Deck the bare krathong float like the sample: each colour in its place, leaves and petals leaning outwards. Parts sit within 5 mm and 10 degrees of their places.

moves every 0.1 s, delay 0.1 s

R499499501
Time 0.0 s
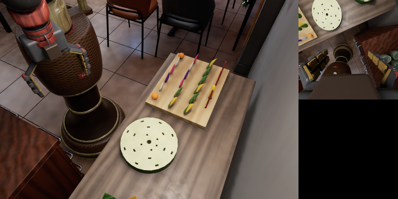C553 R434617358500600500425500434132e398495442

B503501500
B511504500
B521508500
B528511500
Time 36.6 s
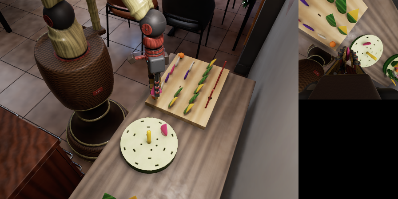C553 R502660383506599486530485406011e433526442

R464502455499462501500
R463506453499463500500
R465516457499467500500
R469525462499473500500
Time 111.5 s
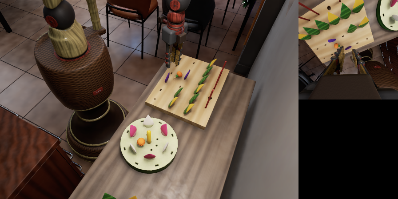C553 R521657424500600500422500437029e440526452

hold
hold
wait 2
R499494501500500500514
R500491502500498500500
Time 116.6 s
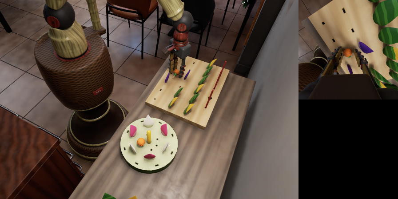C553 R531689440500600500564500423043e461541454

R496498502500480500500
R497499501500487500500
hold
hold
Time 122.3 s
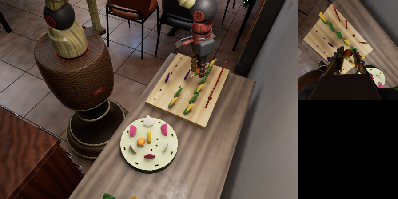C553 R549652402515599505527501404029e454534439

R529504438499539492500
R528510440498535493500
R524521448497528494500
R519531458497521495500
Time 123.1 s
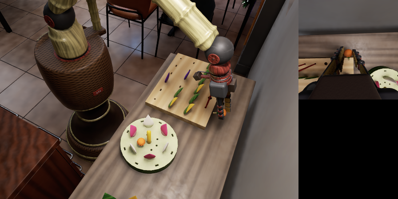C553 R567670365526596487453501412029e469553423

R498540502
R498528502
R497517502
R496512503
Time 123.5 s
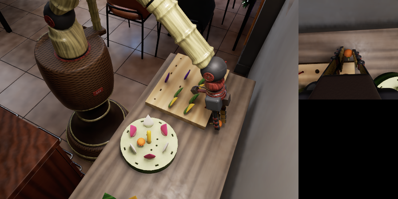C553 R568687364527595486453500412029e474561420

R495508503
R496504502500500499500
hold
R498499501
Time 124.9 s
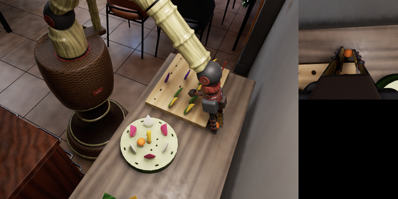C553 R566691365528595485453500412029e474562420

R495495502500500501500
R496495501
R497495501501500502500
R497495501502500503500
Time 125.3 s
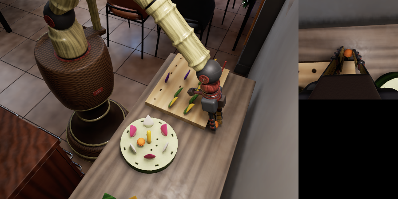C553 R565690366527595485453500412029e473561420

R497494501502500504500
R498494501503500504500
R498494501503500505500
R498495501503500506500
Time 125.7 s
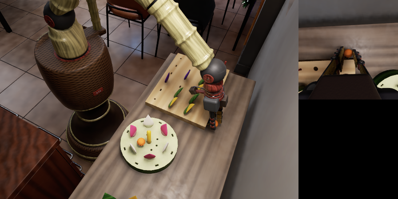C553 R565689366522597489453500412029e474562420

R498495501503500506500
R498495501503500506500
R497495501503500506500
R497495501503500506500
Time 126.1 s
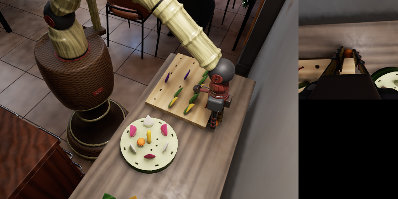C553 R564688366513599493453500412029e477564419

R498495501503500505500
R498495501503500505500
R498495501503500505500
R497496501503500504500
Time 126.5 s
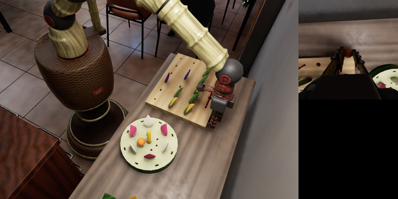C553 R564686367505600497453500412029e479567418

R497497501502500503500
R497497501501500503500
R497497501501500502500
R497497501
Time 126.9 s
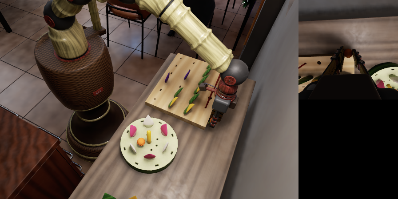C553 R564686367500600499453500412029e481570417

R497497501
R496497501
R496497501
hold
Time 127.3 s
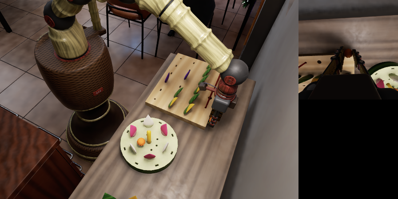C553 R563686367500600500453500412029e481569417

R497498501
R498498500
R501496499
R504494497
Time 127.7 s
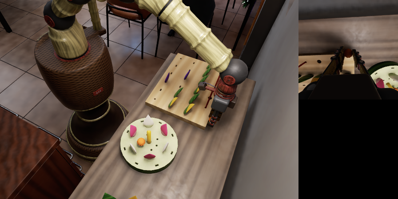C553 R563685367500600500453500412029e480569417

R505488497
R504483498
R502478499
R499478500
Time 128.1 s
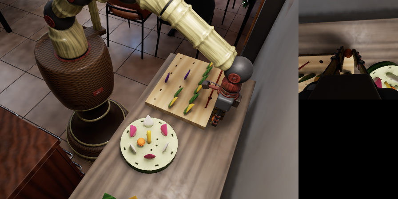C553 R565681366500600500453500412029e481569416

R498482500
R499486500
R499491500
R499493500
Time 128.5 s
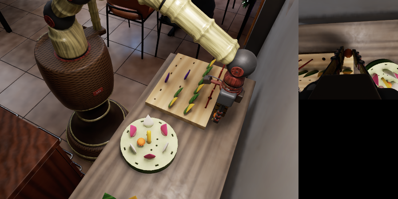C553 R565675366500600500453500412029e480567417

hold
hold
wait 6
R495499502
R491501504
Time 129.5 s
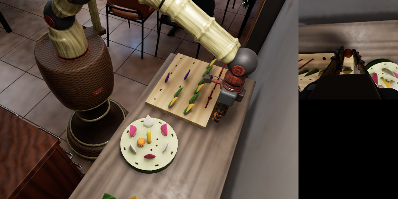C553 R565674366500600500453500412029e480566417

R485504507
R482506508
R486507506
R492507503
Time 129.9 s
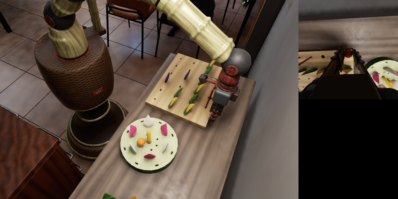C553 R561676368500600500453500412029e477563418

R496506501
R498504501
hold
hold
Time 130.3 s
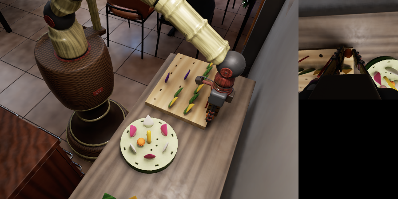C553 R559679369500600500453500412029e477563418

hold
R498498500
hold
R498500500
R499502500
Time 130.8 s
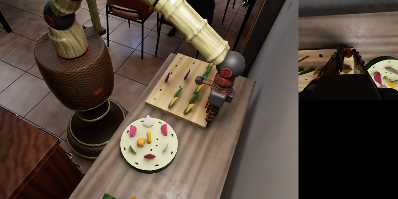C553 R559679369500600500453500412029e477563418

R499504500
R499504500
R498504500
R498504501
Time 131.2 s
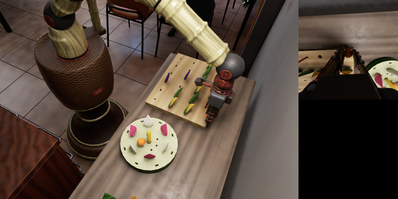C553 R559682369500600500453500412029e477564418

R498504501
R498504501
R499504500
R498498500
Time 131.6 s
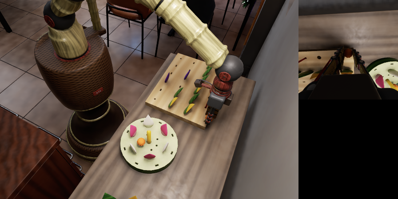C553 R559683369500600500453500412029e478565418

hold
hold
hold
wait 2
R499493500
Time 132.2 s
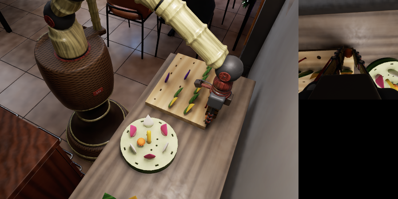C553 R559683369500600500453500412029e478565418

R499488500
R499483500
R498484501
R498488501
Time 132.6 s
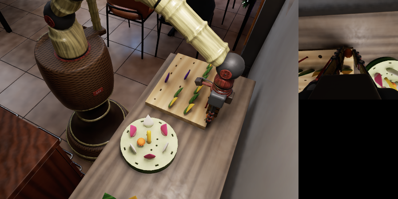C553 R559680369500600500453500412029e477563418

R499492500
hold
hold
hold
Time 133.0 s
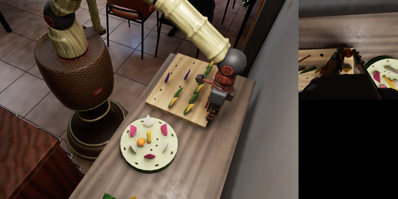C553 R559677369500600500453500412029e476562419

hold
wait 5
R498493501
R497485500
R493473499500501499500
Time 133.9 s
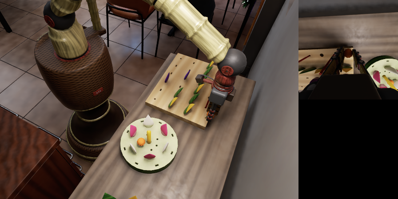C553 R559677369500600500453500412029e476562419

R486465498499504499500
R472463495498510497500
R458466492496517496500
R444476488495524494500
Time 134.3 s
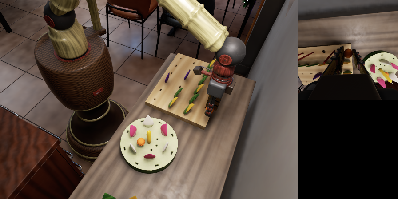C553 R554665368502600498448500415029e470553421

R437485487493530493500
R432494486491534493500
R432498486490535494500
R432503487489534496500
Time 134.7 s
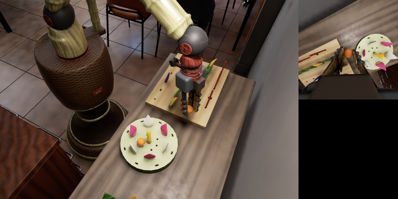C553 R530659363509599487419500441029e450537427

R434508486489533497500
R440517487490528499500
R449525489492523500500
R464532492495515501500
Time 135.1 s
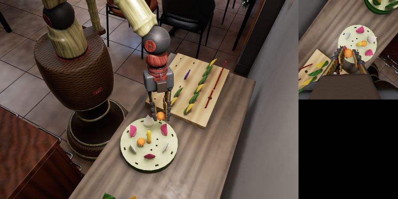C553 R505662358506595469402500482029e437531433

R478533495497509501500
R490528497498504501500
R495519499
R498510500
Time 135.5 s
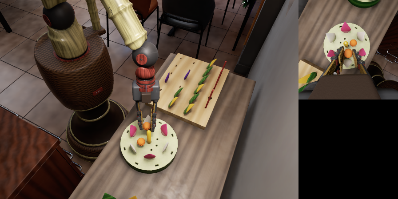C553 R494675355500594465400499497029e439536430

R498505501
hold
hold
hold
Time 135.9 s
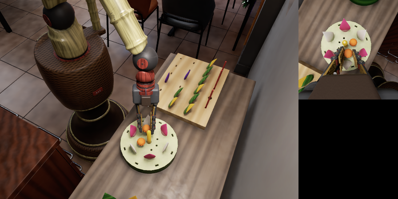C553 R494678355500593464400498497029e440537429

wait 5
R499500500
R499502500499500499500
R499504501499499498500
R499504501
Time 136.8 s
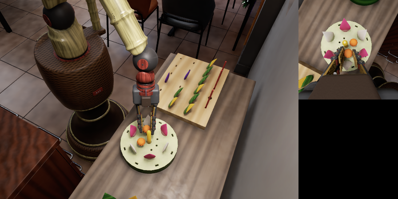C553 R494679355500593463400499497029e440538429

R498505501
R498505500
R499505500
R499504500
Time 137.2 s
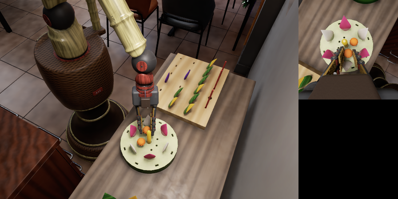C553 R494682356501593463400500496029e440539428

R499505500
R499505500
R498505500
R498504500
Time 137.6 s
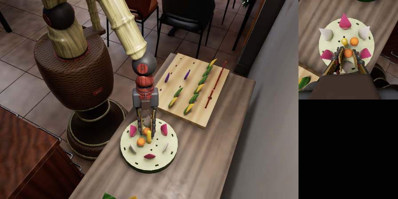C553 R494684356501593463400500496029e441540427

R498504500
hold
R499498501
hold
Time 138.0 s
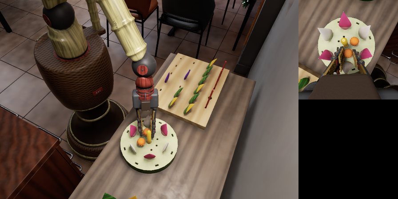C553 R494685355502593463400500496029e442541427

hold
hold
R498498500
hold
R498498500500500500509
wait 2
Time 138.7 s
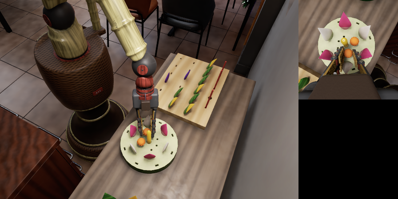C553 R494685355501593463400500496029e442541427

hold
hold
R499499500
R500497501
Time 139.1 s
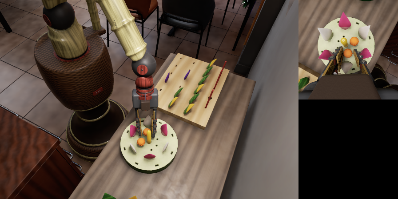C553 R494685356501593463400500496038e442541427

R499493503
R499484506500500500491
R499472512
R502461517
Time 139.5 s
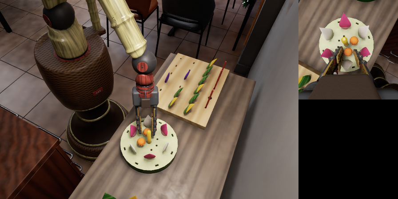C553 R494682357501593463400500496038e441539428

R507455524
R515454530502500500500
R526458536504500500500
R536464539506500500500
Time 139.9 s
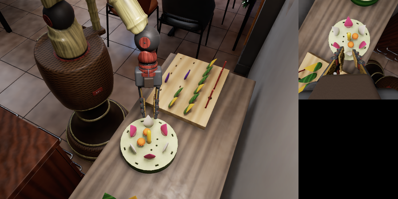C553 R499665367502593464400500496029e434531438

R544472541507500501500
R550479542508500501500
R554486543509500500500
R556491542509500500500
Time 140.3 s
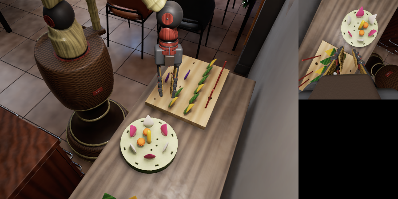C553 R517655383500596472400499496029e438529444

R556494542509500500500
R557497541509500499500
R558498541509500499500
R558498540509500499500
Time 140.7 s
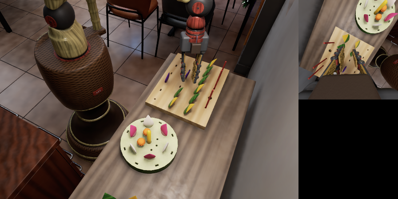C553 R540653400500598483400499496029e451533445

R558498541509500499500
R557498540509500499500
R556498540508500499500
R553498537506500499500
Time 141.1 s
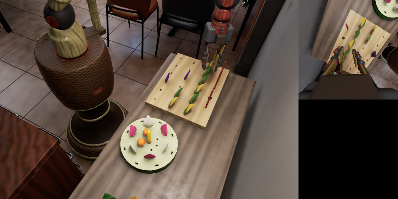C553 R563652416499600494400499497029e466541446

R545501532504500499500
R534503524503500499500
R520507515
R510508507
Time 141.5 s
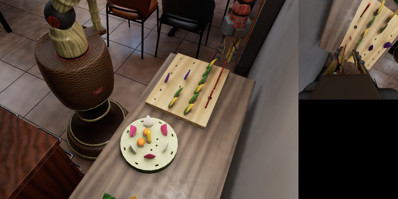C553 R580654427499600499400499496029e480552449

R503507503501500499500
R500504501
hold
hold
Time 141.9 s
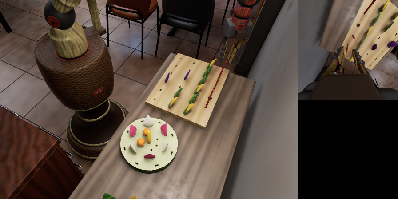C553 R582657429500600500400500496029e482555449

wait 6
R499501500
R500506500
R500511500
R500514500
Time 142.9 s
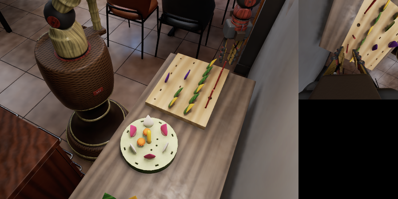C553 R582658428500600500400500496029e483556449

R499512500
R499509500
R498505500
R498502500500500500479
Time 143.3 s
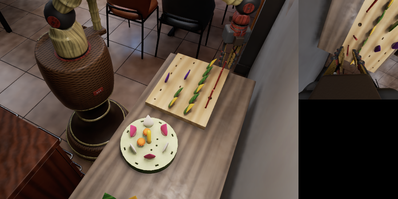C553 R583664428500600500400500496029e484558448

R498500500
hold
hold
R498498501
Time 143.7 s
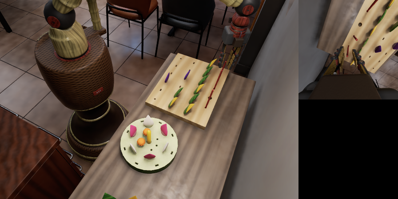C553 R582665428500600500400500496028e485558448

hold
hold
hold
R498498500500500500497
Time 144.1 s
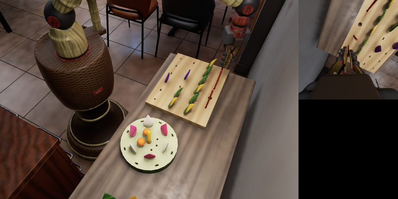C553 R582665429500600500400500496007e485558448

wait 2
R499498500500500499509
R499497500
R498494500
R498490500
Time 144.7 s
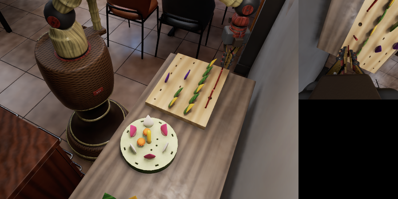C553 R582665429500600500400500496006e484558448

R498487500
R498486500
R498482500
R499477500
